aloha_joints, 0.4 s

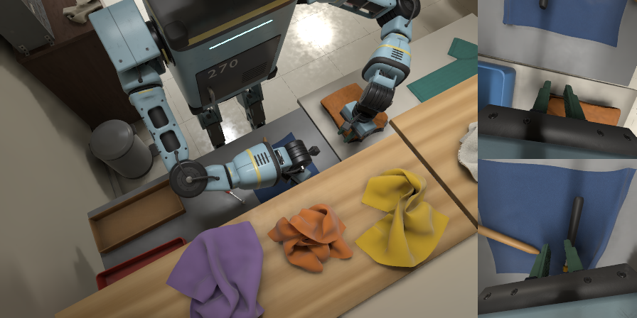R joints 75 9 -94 88 62 -82 -27, 386 20 58, 1 0 -100, 95 32 0, 26. L joints 50 61 -60 118 68 -76 -40, 354 262 100, 0 -20 -98, -100 1 0, 25. Torso joints 498. Base. Camera 610 -234 1045, -35 13 -93, 47 88 -6
[0.868, 1.056, -1.051, 2.062, 1.194, -1.334, -0.695, 0.22, 1.305, 0.156, -1.637, 1.536, 1.090, -1.428, -0.469, 0.24, 0.498, 0.000, 0.000, 0.000]

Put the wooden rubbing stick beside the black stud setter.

[0.868, 1.056, -1.051, 2.062, 1.194, -1.334, -0.695, 0.22, 1.314, 0.190, -1.693, 1.687, 1.082, -1.434, -0.621, 0.24, 0.498, 0.000, 0.000, 0.000]
